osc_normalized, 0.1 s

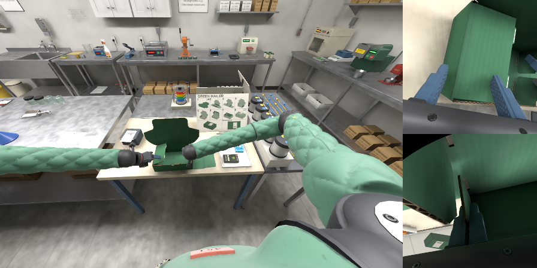R 728 -120 44, 66 -14 -74, 20 98 0, 2. L 683 121 95, 43 -47 -77, -18 -88 44, 63. Base. Camera 141 -21 769, 69 -20 -69, -27 -96 0

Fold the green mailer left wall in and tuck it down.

[0.000, 0.000, 0.000, 0.000, 0.000, 0.000, 1.00, 0.021, -0.024, -0.036, 0.091, 0.028, -0.010, -0.14, 0.000, 0.000, 0.000]
